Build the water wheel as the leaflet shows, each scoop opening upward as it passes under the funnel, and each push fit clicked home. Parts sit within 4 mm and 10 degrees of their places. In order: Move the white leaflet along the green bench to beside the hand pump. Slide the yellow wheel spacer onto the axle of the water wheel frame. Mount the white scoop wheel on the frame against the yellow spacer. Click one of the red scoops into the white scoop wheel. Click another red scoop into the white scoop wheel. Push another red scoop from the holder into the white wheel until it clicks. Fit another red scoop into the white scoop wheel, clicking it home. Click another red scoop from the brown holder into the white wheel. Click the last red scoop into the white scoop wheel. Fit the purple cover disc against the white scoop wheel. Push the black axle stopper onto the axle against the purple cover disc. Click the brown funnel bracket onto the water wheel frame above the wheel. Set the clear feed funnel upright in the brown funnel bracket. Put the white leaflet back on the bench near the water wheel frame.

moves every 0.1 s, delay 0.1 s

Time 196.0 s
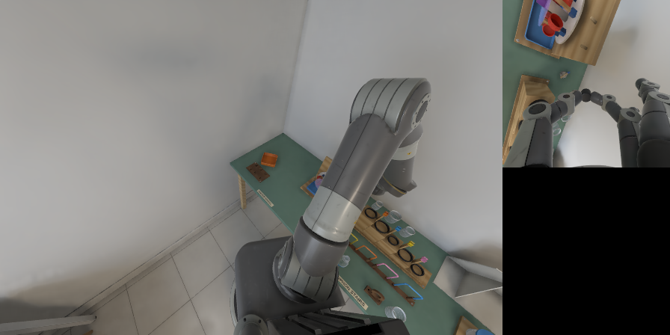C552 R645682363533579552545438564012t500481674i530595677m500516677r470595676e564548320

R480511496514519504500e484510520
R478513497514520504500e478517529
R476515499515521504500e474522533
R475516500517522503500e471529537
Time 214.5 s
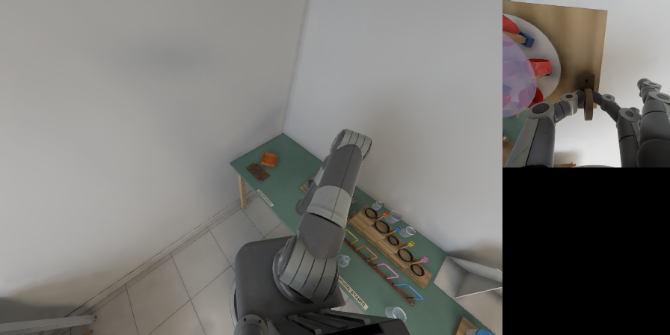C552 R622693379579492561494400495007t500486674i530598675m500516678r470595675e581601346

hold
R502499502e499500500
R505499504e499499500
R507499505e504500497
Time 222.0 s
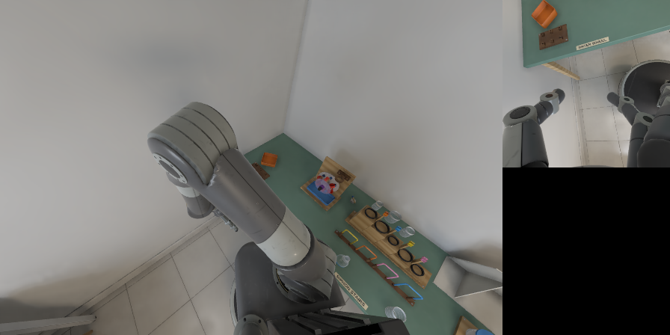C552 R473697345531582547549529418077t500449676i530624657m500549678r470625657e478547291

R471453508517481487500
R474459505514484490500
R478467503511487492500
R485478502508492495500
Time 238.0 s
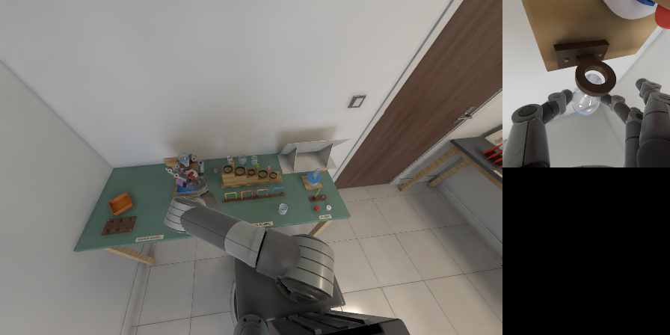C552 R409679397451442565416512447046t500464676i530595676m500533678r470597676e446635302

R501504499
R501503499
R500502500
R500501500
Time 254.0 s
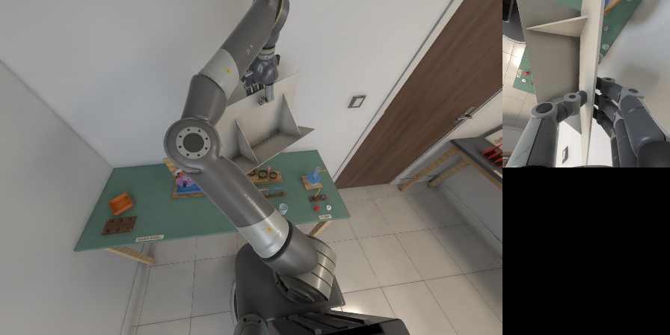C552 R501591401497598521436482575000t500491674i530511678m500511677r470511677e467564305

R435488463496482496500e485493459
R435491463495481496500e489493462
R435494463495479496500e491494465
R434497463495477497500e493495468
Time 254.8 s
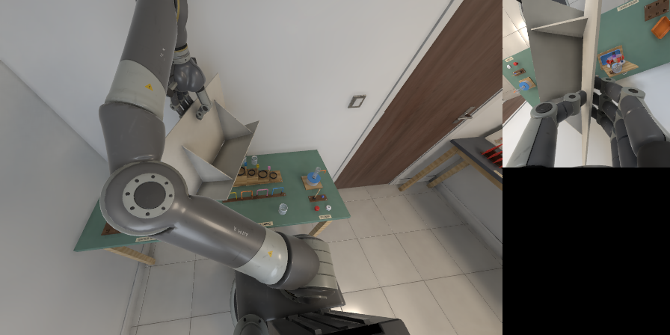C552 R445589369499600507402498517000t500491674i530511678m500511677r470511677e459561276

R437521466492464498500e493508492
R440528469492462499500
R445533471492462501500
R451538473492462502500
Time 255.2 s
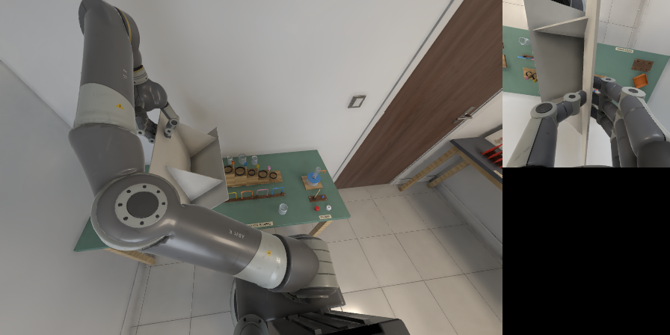C552 R422599356501600497405500470000t500491674i530511678m500511677r470511677e457564273

R456544476492462503500
R461550480491462504500e483529503
R466556483491462505500
R471562486492463506500
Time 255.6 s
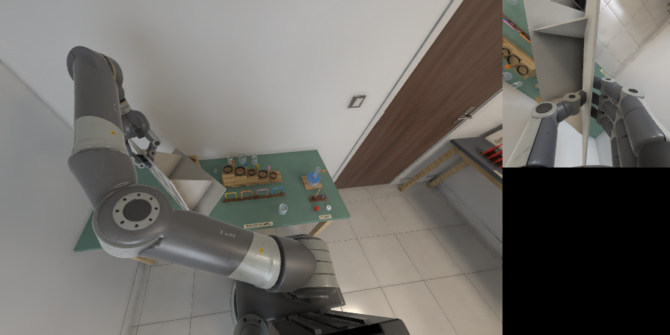C552 R402622345502599483443487419000t500491674i530511678m500511677r470511677e449577274

R477567488493466506500t500526486i500480490m500482491r500482491
R482570490493469507500e482546501
R487570493494473507500
R492567497495478506500
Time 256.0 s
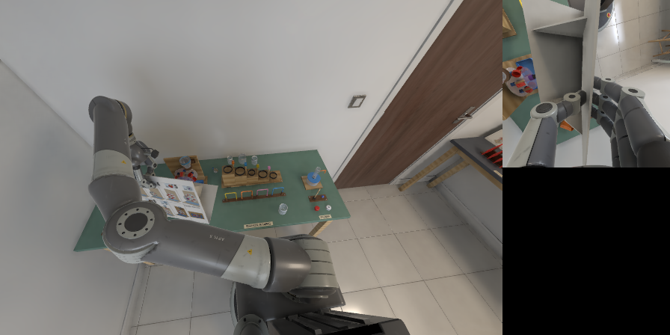C552 R394649341503597474484475404000t500491674i530510677m500511677r470511677e443591274

R496556498496484505500
R499542499498489503500
R500528499499493502500e496521501
R500517500e498515499
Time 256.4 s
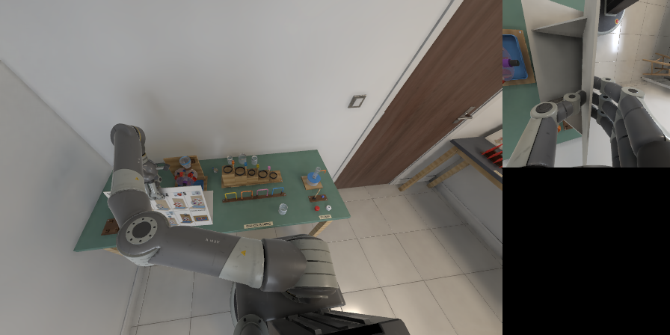C552 R392673340504595470509469405000t500491674i530510677m500510677r470511677e439609275

R500509501500499501500e499508500
R501505500500499501500e499505500
R501503500
hold
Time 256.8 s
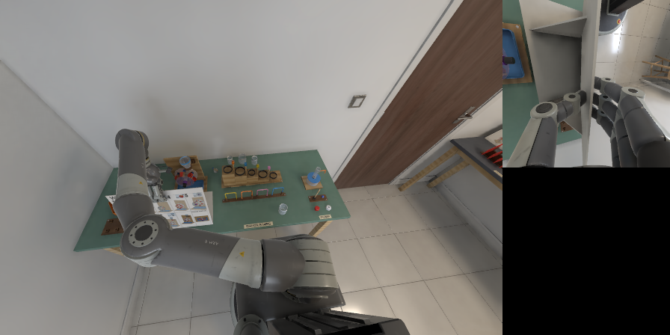C552 R392676340503595469510469405000t500491674i530510677m500510677r470511677e438611275

hold
hold
hold
hold
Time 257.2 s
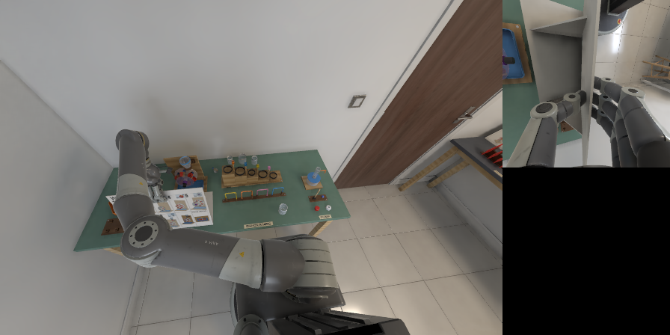C552 R392676340503595470510469405000t500491674i530510677m500510677r470511677e438612275

R501508497
R501516494500500499500
R501519494
R500517497
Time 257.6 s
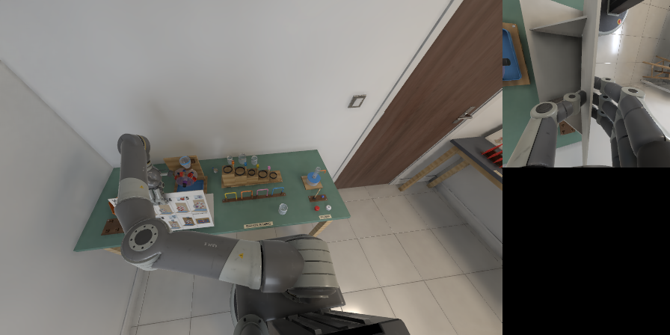C552 R392682338504595470510469405000t500491674i530510677m500510677r470511677e438615273

R500515503
R500511510
R499508515
R499507517
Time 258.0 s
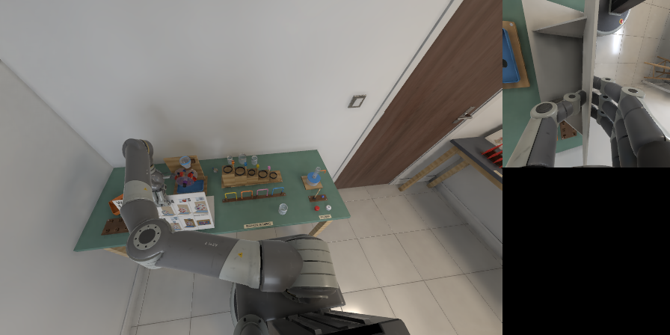C552 R391688342504595469510469405000t500491674i530510677m500510677r470511677e438618277

R499507517500500500500
R498508516
R499508514
R499508513
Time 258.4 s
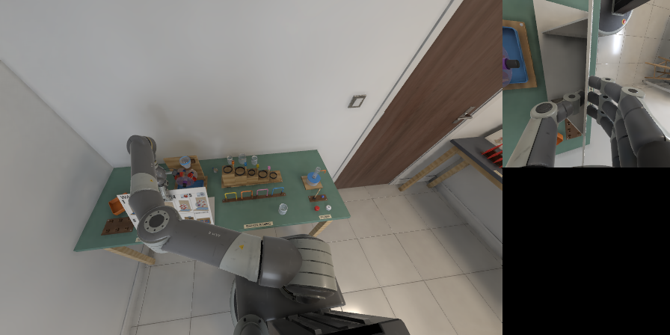C552 R391690349504595469510469406000t500490674i530510677m500510677r470510677e440620287

R499508511
R499508510
R499507508
R500506506
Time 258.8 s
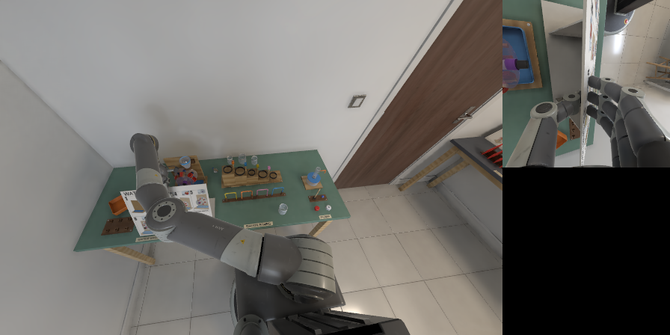C552 R390692354504595469510469406000t500490675i530510677m500510677r470510677e442621293

R500505503
R500504501
R500503500
Re500507498
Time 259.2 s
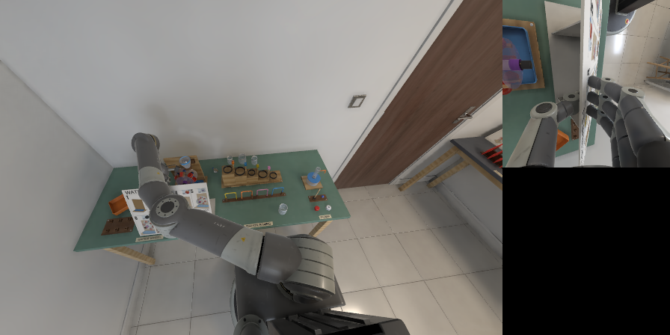C552 R390693355504595469510469406000t500490675i530510677m500510677r470510677e442622295

hold
hold
R500503498t500521489i500486493m500487494r500486494
Rt500507497i500495498m500495498r500495498
Rt500499500i500501500m500501500r500501500
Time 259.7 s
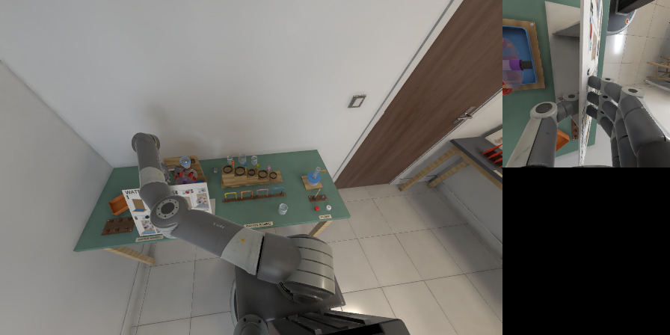C552 R390693355504595469510469406000t500489675i530510677m500510677r470510677e442623295

Rt500498500i500502500m500502500r500502500
Rt500498499i500504500m500504500r500504500
Rt500497499i500504500m500505500r500504500
Rt500488500i500511501m500511501r500511501
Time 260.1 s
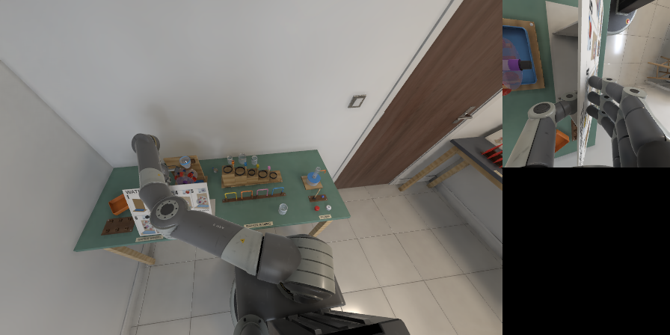C552 R390694355504595469510469405005t500485675i530513677m500514677r470514677e442623294

Rt500486501m500509501r500509501
Rt500491501
Ri500503500m500503500r500503500
R501499501t500497500i500504500m500504500r500504500
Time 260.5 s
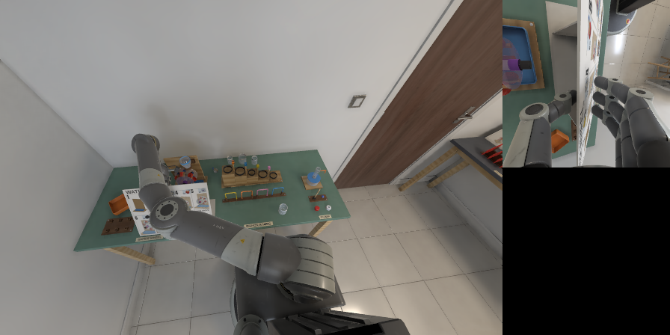C552 R390694355504595469510469405025t500474676i530523678m500523678r470523678e442623294

R500493504t500490500i500511500m500511500r500511500
R499487508
R499479512
R499473515
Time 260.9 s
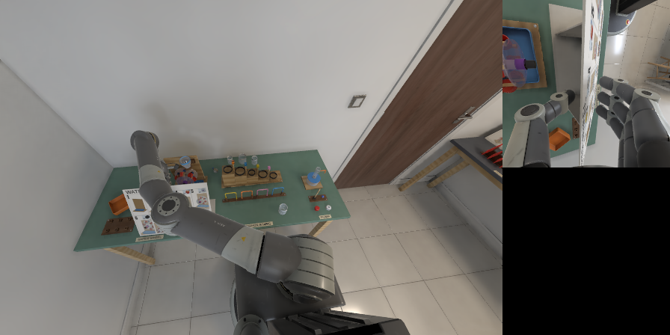C552 R390689358504595470510469405044t500466676i530533678m500533678r470533678e444620299

R499473515
R499476514t500496500i500504500m500504500r500504500
R499483510t500488500i500512500m500512500r500512500
R500489506t500480500i500520500m500520500r500520500
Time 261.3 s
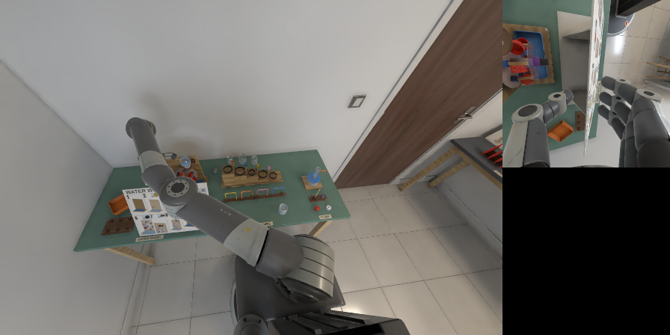C552 R389679364504595470510469405053t500461676i530537678m500537678r470537678e448614308

Rt500475500i500525500m500525500r500525500
Rt500472500i500526500m500527500r500527500
hold
Ri500510499
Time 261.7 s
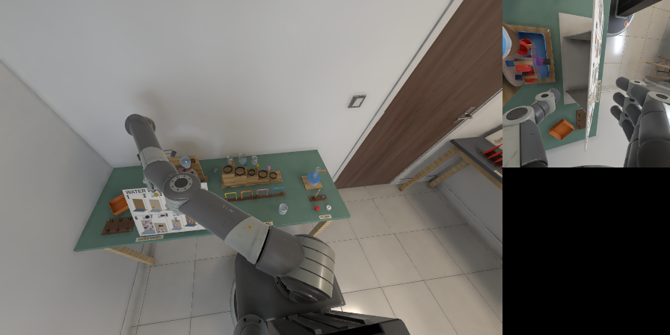C552 R389677365504595469510469405112t500432677i530567679m500568679r470567679e449614310

R500499500
hold
hold
hold
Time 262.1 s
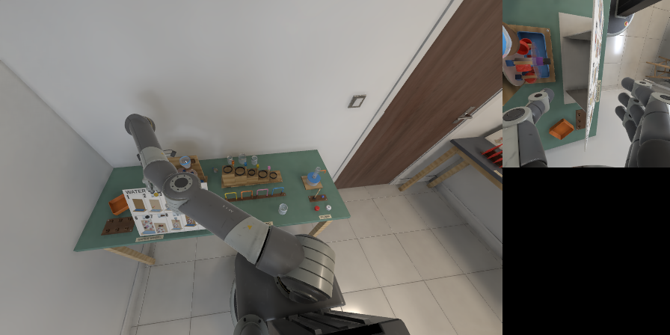C552 R389677365504595469510469405119t500428676i530570678m500570678r470570678e449614310

hold
hold
hold
hold
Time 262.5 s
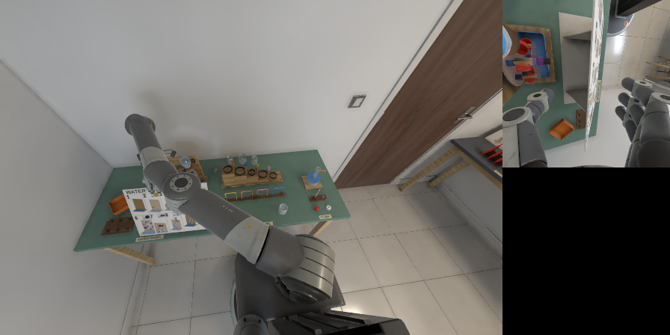C552 R389677365504595469510469405120t500428676i530570678m500571678r470570678e449614310

hold
hold
hold
hold
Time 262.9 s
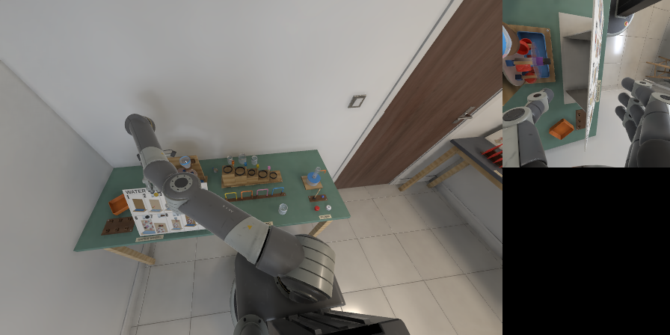C552 R389677365504595469510469405120t500428676i530570678m500571678r470570678e449614310

done
